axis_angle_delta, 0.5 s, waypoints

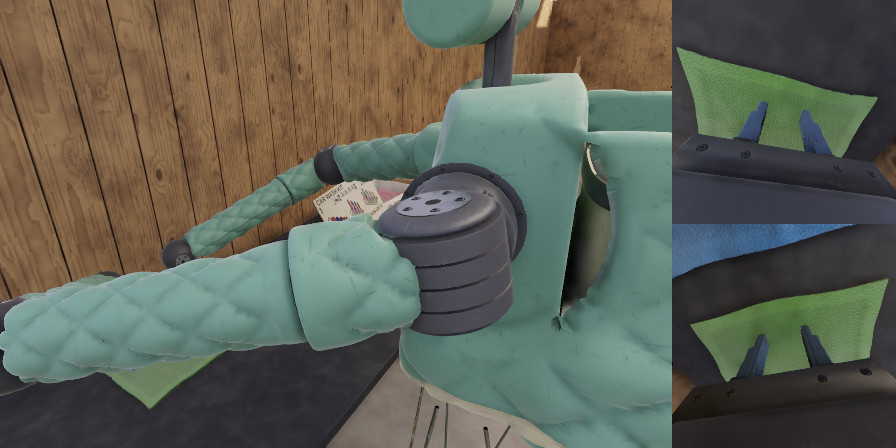R 843 -122 43, 0 0 -100, -98 21 0, 46. L 884 73 43, 0 0 -100, 98 -20 0, 46. Base. Camera 10 671 774, 39 -83 -39, -91 -40 -5

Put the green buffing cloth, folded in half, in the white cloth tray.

right position: 0.1 0.1 -2.7; rotation: 0.00 -0.98 -0.19 0.2
left position: -0.1 0.0 -2.8; rotation: -0.38 -0.91 -0.16 0.2
base: 0.0 0.0 0.0
